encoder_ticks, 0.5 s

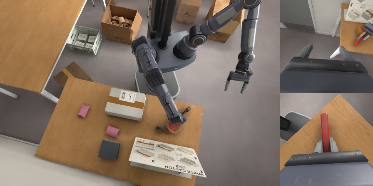R joints -9 69 -2 72 13 52 65, 524 3 23, -21 44 -87, 90 44 0, 22. L joints 72 18 46 118 41 15 81, 478 339 211, 69 -28 -67, -37 -93 0, 94. Torso joints 505. Base. Camera 721 -351 1226, -34 7 -94, 22 98 -1
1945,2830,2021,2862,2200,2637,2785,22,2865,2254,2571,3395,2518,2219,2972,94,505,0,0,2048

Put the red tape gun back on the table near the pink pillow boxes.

1930,2789,2018,2877,2200,2662,2801,0,2867,2253,2573,3396,2519,2219,2971,94,505,0,0,2048
